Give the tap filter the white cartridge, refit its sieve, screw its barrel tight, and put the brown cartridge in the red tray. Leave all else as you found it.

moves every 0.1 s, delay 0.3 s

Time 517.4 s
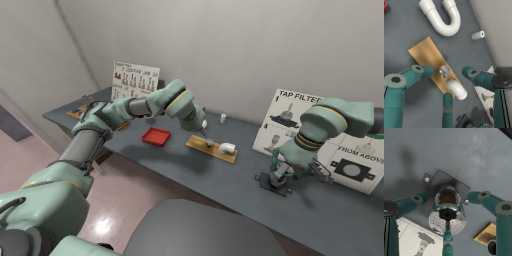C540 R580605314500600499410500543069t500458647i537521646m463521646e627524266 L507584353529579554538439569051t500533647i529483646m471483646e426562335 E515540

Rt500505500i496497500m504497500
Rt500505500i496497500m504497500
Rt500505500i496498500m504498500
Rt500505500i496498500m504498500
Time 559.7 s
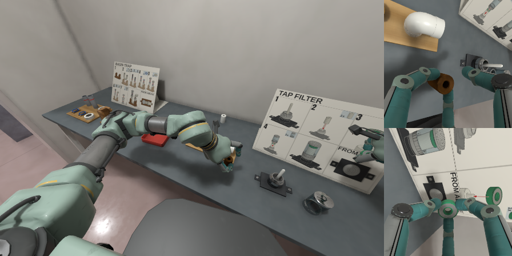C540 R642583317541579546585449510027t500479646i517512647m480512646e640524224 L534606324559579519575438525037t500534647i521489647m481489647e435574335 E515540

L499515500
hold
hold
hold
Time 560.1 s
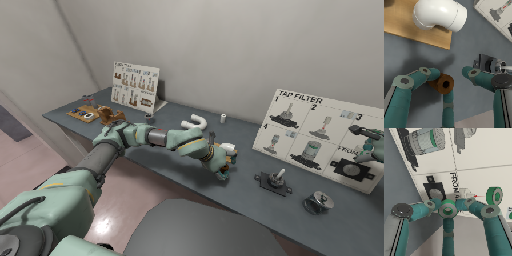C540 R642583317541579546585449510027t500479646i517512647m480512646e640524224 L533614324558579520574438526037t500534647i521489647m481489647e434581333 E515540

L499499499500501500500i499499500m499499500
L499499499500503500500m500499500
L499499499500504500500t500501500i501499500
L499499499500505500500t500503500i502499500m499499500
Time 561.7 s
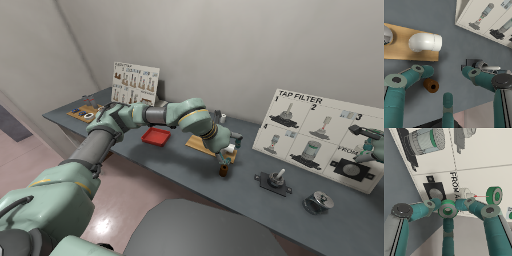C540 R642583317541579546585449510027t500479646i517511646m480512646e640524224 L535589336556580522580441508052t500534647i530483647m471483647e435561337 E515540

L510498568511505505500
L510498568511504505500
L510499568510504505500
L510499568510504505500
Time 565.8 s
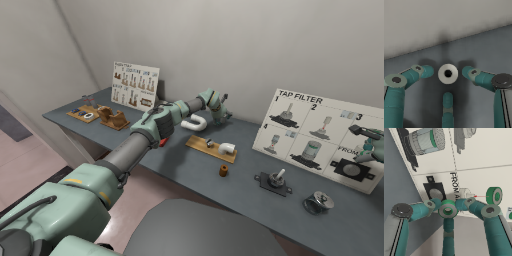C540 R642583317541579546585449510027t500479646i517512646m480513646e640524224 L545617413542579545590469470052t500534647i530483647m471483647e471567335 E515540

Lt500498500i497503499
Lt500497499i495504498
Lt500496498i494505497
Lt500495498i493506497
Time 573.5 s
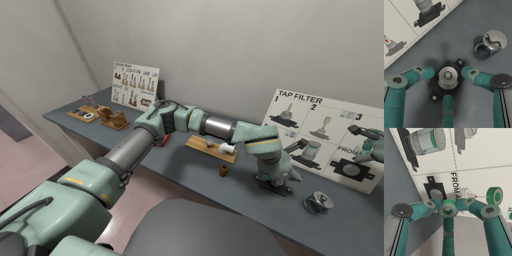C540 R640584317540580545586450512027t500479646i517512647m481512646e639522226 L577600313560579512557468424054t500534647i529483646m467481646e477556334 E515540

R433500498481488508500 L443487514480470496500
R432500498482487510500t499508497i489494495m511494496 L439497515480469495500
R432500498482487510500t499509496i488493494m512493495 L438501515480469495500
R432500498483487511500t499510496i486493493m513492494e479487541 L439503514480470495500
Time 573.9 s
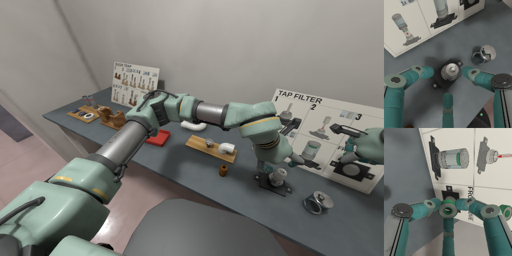C540 R622584316531589534587459528027t500479646i517512647m481512646e633513236 L566588316560579514572455447052t500534647i529483646m470483647e466553337 E515540

R433500498483487511500t499510496e479491542 L441505514481470495500
R436503497484487511500t499510496i487493493e482497540 L448513512482472495500
R442506498486488511500t499510496m513493494 L458521509484475496500e459534495
R456515498488489510500 L472527506487479496500
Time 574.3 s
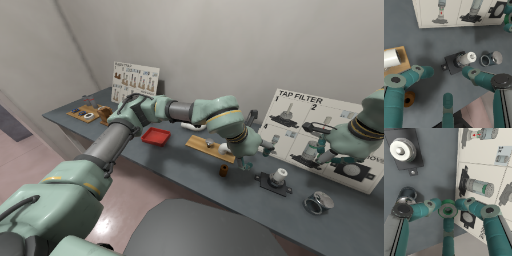C540 R601584315518597519585475547027t500479646i516512646m480512646e626507249 L547588321559579517580442485052t500534647i529483646m470483647e448560338 E515540

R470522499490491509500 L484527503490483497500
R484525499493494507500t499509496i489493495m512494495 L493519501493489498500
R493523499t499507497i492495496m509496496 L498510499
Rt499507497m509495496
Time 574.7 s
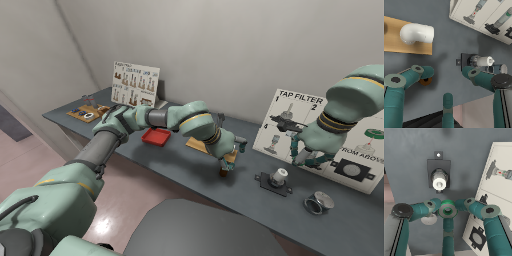C540 R583587314505600505579493561026t500479646i516512646m480512646e622508259 L535595324559579520577438518052t500534647i529483646m470483647e438570336 E515540

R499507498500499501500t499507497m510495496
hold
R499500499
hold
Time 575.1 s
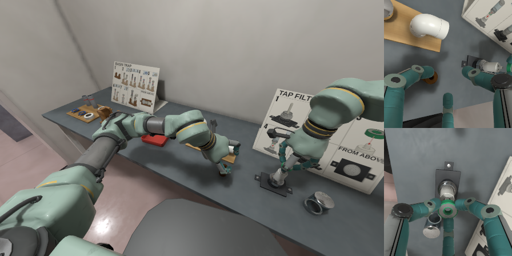C540 R580594314500600500577500564027t500479646i517512646m480513646e622511262 L533599324558579520574438526052t500534647i529483646m470483647e437573335 E515540

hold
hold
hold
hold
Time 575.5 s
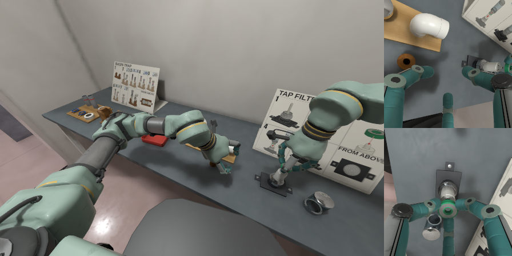C540 R580595314500600500577500564027t500479646i517512646m481513646e623512262 L534599324558579520574439526052t500534647i529483646m470483647e437573335 E515540

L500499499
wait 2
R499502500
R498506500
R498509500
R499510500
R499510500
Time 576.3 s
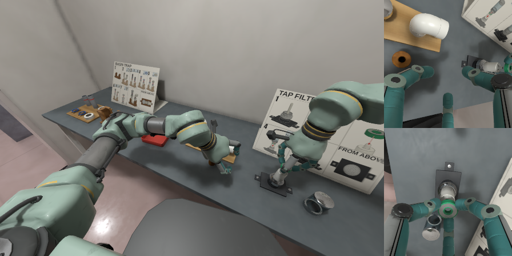C540 R580596314500600500577500564027t500479646i517512646m481513646e623512263 L534599324558579520574439526052t500534647i529483646m470483647e437573336 E515540

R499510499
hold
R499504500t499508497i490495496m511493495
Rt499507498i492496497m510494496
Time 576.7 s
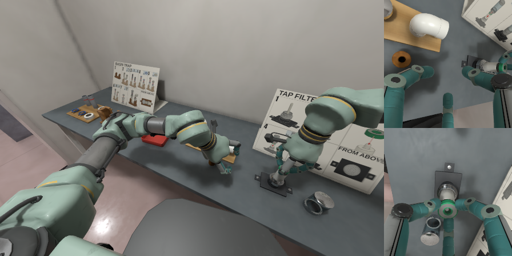C540 R580599314500600500577500564027t500479646i517511646m480512646e623514264 L534599324558579520574439526052t500534647i529483646m470483647e437573336 E515540

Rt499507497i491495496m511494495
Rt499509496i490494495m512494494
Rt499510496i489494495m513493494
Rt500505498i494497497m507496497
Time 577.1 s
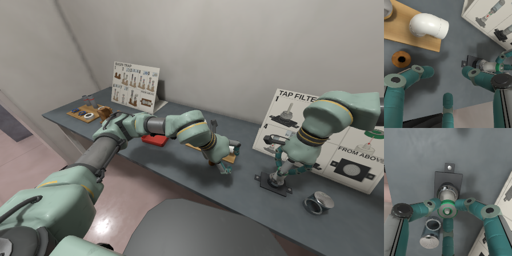C540 R580601314500600500577500564027t500479646i516511646m480512646e623514265 L534599324558579520574439526052t500534647i529483646m470483647e437573336 E515540

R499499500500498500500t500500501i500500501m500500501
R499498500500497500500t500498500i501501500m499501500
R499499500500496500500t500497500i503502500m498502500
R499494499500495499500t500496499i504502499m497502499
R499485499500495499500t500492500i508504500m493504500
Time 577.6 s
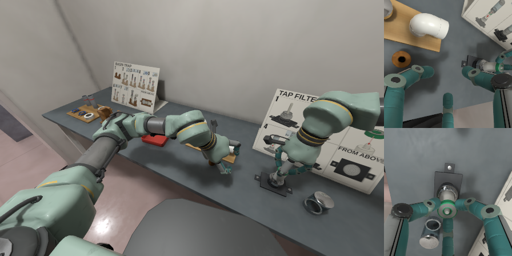C540 R580600314500600500576500565030t500477647i517512647m478512647e623514265 L534599324558579520574439526052t500534647i529483646m470483647e437573336 E515540

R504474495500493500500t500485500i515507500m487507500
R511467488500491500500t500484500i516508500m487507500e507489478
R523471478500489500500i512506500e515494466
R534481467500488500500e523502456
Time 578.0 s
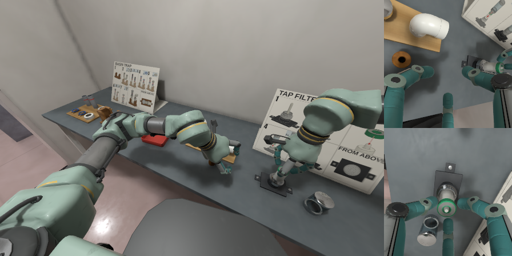C540 R580597314500600500572499570046t500468647i525516646m472516647e622512263 L534599324558579520574439526052t500534647i529483646m470483647e437573335 E515540

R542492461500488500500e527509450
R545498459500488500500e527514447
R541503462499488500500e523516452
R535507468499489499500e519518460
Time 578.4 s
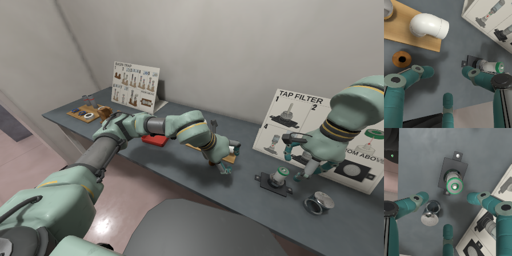C540 R590590306500600501562499578069t500457646i536522646m463521646e629512250 L534599324558579520574438526052t500534647i529483646m470483647e437573335 E515540

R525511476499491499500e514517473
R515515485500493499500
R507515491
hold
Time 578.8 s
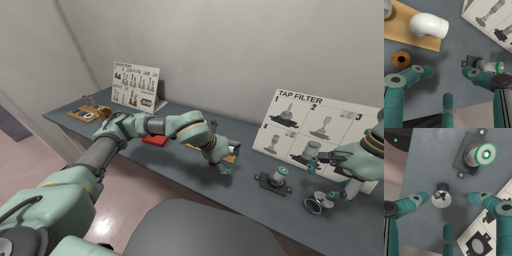C540 R602592295500600501552500585069t500457646i536522646m463521646e636517235 L534599324558579520574439526052t500534647i529483646m470483647e437573336 E515540

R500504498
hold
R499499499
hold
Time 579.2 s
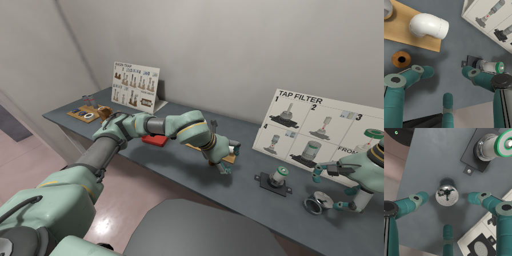C540 R604597293500600501549499587069t500457646i536522646m463521646e638520233 L534599324558579520574439526052t500534647i529483646m470483647e437573336 E515540

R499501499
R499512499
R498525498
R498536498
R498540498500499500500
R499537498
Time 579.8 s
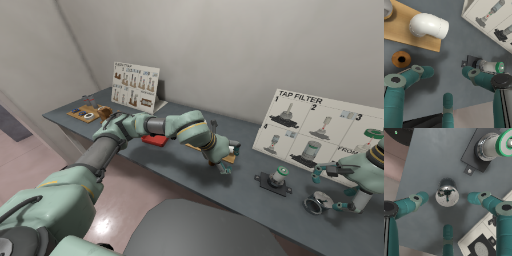C540 R604599293500600501549499587069t500457646i536522646m463521646e638522234 L534599324558579520574439526052t500534647i529483646m470483647e437573336 E515540

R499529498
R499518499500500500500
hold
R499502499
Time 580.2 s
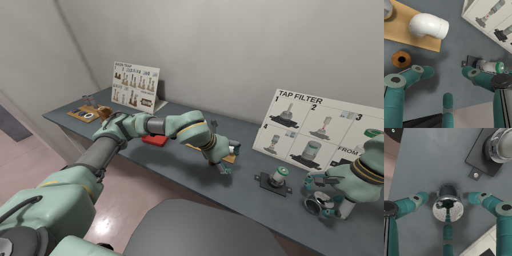C540 R604612293500600500548500588069t500457646i536522646m463521646e639526238 L534599324558579520575439526052t500534647i529483646m470483647e437573336 E515540

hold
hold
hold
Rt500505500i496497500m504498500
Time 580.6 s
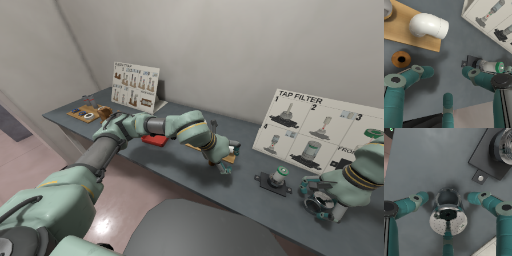C540 R604615293500600500548500587069t500457646i536522646m463521646e639527239 L534599324558579520574439526052t500534647i529483646m470483647e437573336 E515540

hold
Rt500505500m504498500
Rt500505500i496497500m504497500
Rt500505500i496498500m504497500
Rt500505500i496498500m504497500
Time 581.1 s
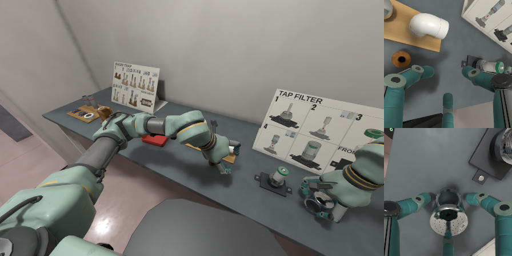C540 R604615293500600500548500587060t500462646i533519646m466520647e639527239 L534599324558579520574439526052t500534647i529483646m470483647e437573336 E515540

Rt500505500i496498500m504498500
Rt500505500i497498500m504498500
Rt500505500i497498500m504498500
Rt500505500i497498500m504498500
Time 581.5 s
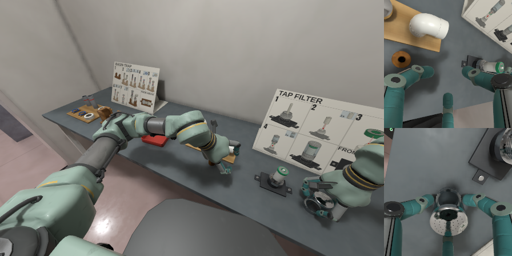C540 R604615293500600500548500587050t500468646i529517646m471517646e639527239 L534599324558579520574439526052t500534647i529483646m470483647e437573336 E515540

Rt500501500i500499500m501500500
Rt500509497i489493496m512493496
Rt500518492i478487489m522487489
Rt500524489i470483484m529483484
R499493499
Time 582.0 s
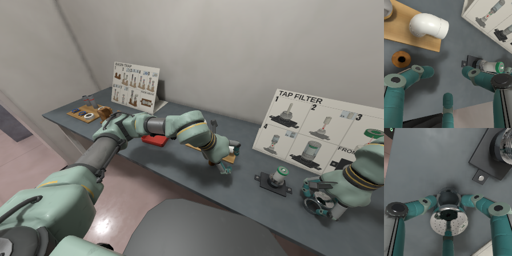C540 R604615293500600500548500587044t500472647i527516646m474515647e639527239 L534599324558579520574439526052t500534647i529483646m470483647e437573336 E515540

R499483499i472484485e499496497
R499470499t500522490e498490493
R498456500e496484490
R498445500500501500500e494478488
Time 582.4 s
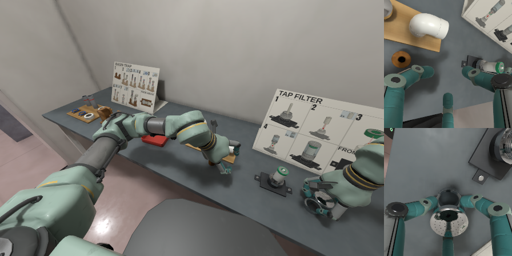C540 R604613292500600500549500587042t500473646i526515646m474514646e639527238 L534599324558579520574439526052t500534647i529483646m470483647e437573336 E515540

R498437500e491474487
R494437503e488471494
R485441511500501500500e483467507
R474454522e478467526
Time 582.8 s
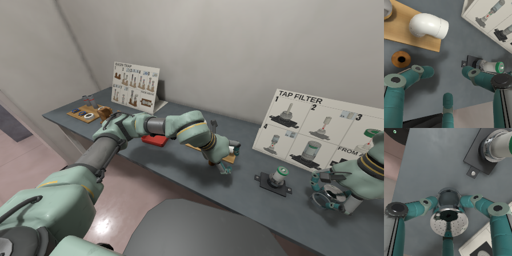C540 R604598293500600500549500587042t500473646i526515646m474514646e638521233 L534599324558579520574439526052t500534647i529483646m470483647e437573336 E515540

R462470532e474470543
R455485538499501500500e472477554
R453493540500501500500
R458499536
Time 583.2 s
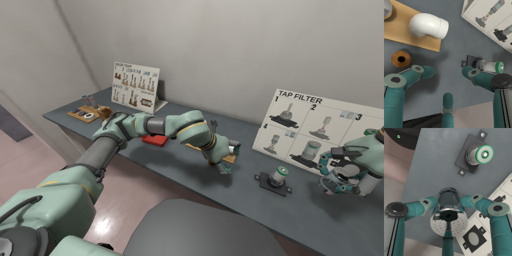C540 R598582299500600500550500587042t500473646i526515646m474514646e632511238 L534599324558579520574439526052t500534647i529483646m470483647e437573336 E515540

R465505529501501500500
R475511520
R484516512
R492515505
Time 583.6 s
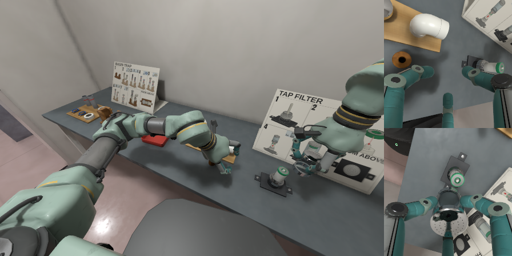C540 R584582310500600500551500586042t500473646i526515646m474514646e623505254 L534599324558579520574439526052t500534647i529483646m470483647e437573335 E515540

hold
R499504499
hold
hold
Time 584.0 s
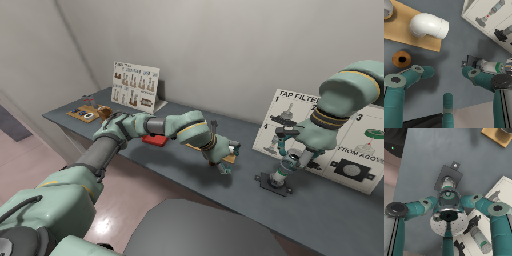C540 R580586313500600500551500586042t500473646i526515646m474514646e621507259 L534599324558579520574439526052t500534647i529483646m470483647e437573335 E515540

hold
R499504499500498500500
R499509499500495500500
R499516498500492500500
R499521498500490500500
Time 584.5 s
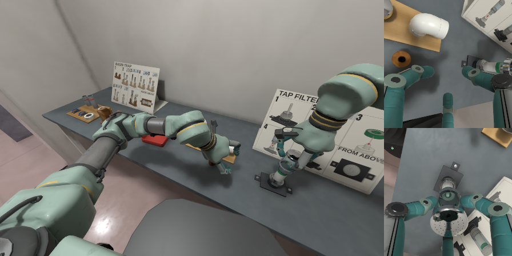C540 R580587313500600500551500586042t500473646i526515646m474514646e621507260 L534599324558579520574439526052t500534647i529483646m470483647e437573335 E515540

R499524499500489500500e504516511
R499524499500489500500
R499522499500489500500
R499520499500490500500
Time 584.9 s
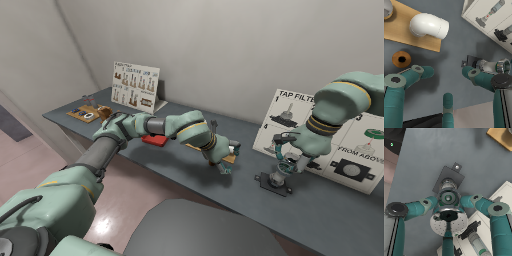C540 R580592313500600500544500590042t500473646i526515646m474514646e622510262 L534599324558579520574439526052t500534647i529483646m470483647e437573335 E515540

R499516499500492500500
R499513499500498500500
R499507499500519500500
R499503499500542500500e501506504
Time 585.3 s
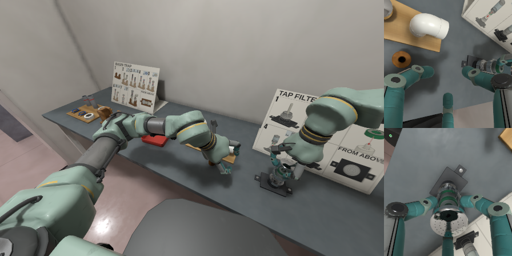C540 R580601313500600500532500595042t500473646i526515646m474514646e623514264 L534599324558579520574439526052t500534647i529483646m470483647e437573335 E515540

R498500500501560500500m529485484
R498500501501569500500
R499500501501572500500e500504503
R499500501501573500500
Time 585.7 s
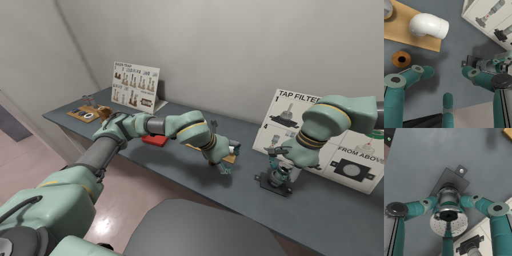C540 R580603313500600500554500584042t500473646i526515646m474515646e623515265 L534599324558579520574439526052t500534647i529483646m470483647e437573336 E515540

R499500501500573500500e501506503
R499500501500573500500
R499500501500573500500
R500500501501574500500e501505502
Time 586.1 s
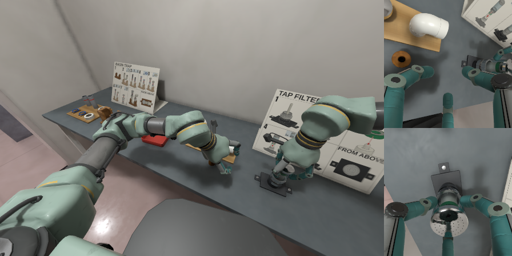C540 R580603313500600500598500521042t500473646i526515646m475515646e623516266 L534599324558579520574439526052t500534647i529483646m470483647e437573336 E515540

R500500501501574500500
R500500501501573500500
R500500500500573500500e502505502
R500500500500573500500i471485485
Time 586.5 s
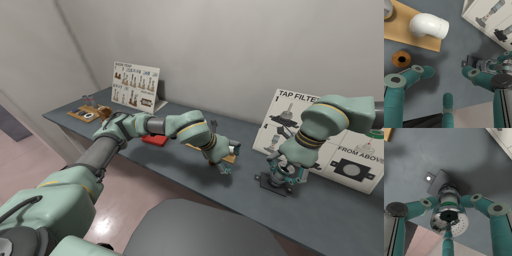C540 R580603314500600500583500444042t500473646i526515646m475515646e624517266 L534599324558579520574439526052t500534647i529483646m470483647e437573336 E515540

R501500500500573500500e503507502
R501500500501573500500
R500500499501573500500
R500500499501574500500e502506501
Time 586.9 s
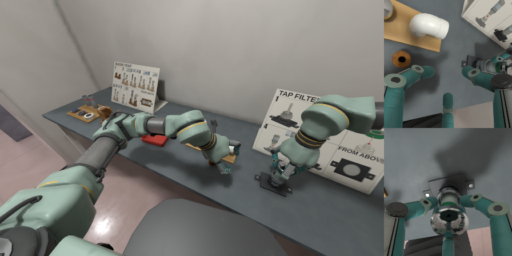C540 R580603314500600500516500401042t500473646i526515646m475515646e624518266 L534599324558579520574439526052t500534647i529483646m470483647e437573336 E515540

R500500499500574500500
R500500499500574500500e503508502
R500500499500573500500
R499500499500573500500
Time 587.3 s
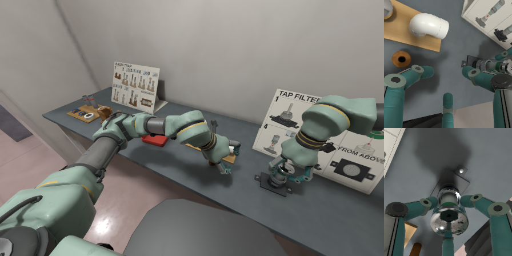C540 R581603314500600500440500420042t500473646i526515646m475515646e625519265 L534599324558579520574439526052t500534647i529483646m470483647e437573336 E515540

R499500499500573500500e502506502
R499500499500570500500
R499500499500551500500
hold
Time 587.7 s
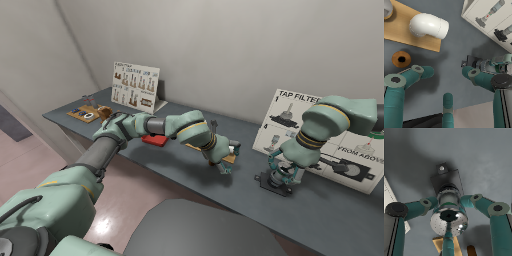C540 R581603314500600500401500489042t500473646i526515646m475515646e626520265 L534599324558579520574439526052t500534647i529483646m470483647e437573336 E515540

hold
hold
Ri471487485
hold
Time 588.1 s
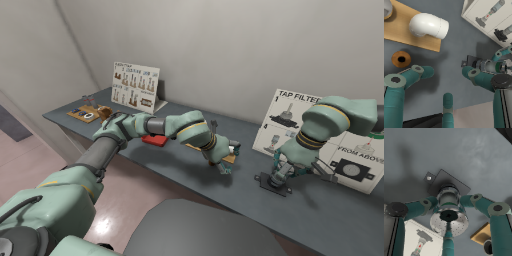C540 R581603314500600500409500541042t500473646i526515646m475515646e626521265 L534599324558579520574439526052t500534647i529483646m470483647e437573336 E515540

R499499499
hold
hold
hold
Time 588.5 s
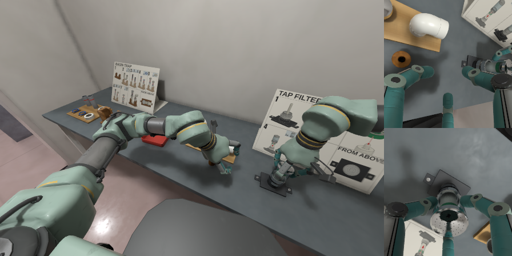C540 R581603313500600500409500542042t500473646i526515646m475515646e626521265 L534599324558579520574439526052t500534647i529483646m470483647e437573336 E515540

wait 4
R498499500500499500500t500515494i479490491m521488491
R498499500500498500500t500505498i493497498m506496498
R497500500500496500500t500499500i501500500m499500500
R498500500500492500500t500498500i502501500m499502500
R498500500500474500500t500498500i503502500m498502500
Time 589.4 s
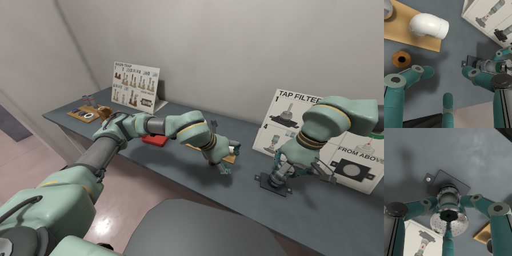C540 R581603313500600500409500541043t500472646i526516646m474514646e626521265 L534599324558579520574439526052t500534647i529483646m470483647e437573336 E515540

R498499500500454500500t500496500i504502500m497503500
R498499500500438500500t500494500i504502500m496503500e498497502
R499498499500431500500t500494500
R499498499500429500500t500497500
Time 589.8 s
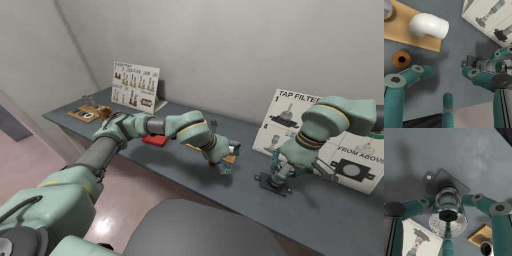C540 R580604314500600500402500519050t500468646i529517646m472516646e626521265 L534599324558579520574439526052t500534647i529483646m470483647e437573335 E515540

R500498499500428500500e498498502
R499499499501428500500i500500501
R499499499500427500500
R499499499500427500500e497498502
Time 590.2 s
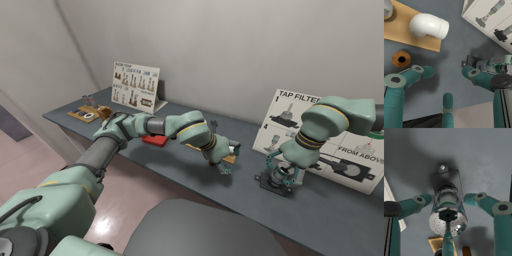C540 R580604314500600500422500437058t500463646i532518646m468519646e625519265 L534599324558579520574439526052t500534647i529483646m470483647e437573335 E515540

R499498499500427499500
R499499499500428500500
R499498499500428500500e498499502
R500499499500427500500
